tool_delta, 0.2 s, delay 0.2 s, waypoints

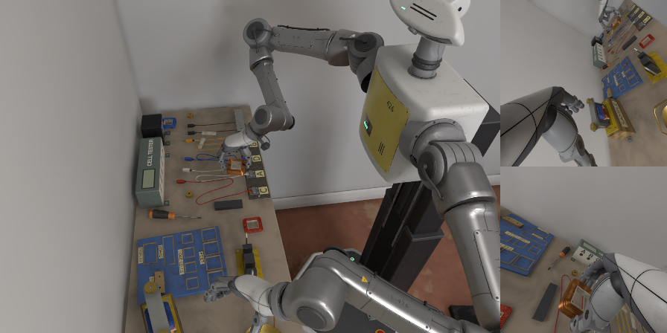R -54 932 929, -2 100 0, -100 -2 6, 58, tips 12 8 134, 26 82 135, 7 82 135, -11 47 60. L -32 768 322, -44 87 -25, 61 8 -79, 104, tips 9 10 133, 25 -112 135, 6 -113 135, -11 -113 131. Base. Camera 1109, 0 71 70, 100 0 0

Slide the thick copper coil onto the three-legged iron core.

R601478503500500499485t500522498i499490498m499490498r500499500 L500500500t500500500i500500500m500500500r500500500 B500500500
